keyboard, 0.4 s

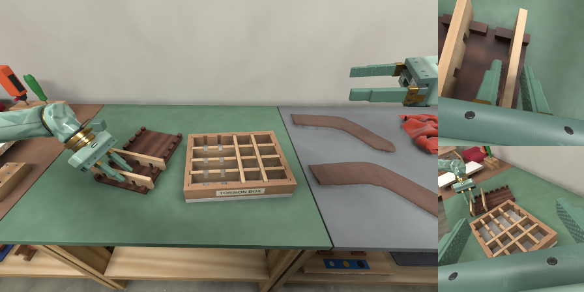R 275 159 360, -86 24 45, 47 1 88, 110. L -274 424 343, 62 77 -18, -27 0 -96, 26. Base. Head 11 43. Camera 1014, 0 68 73, 100 0 0

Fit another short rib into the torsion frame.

L> f1 s1 x26
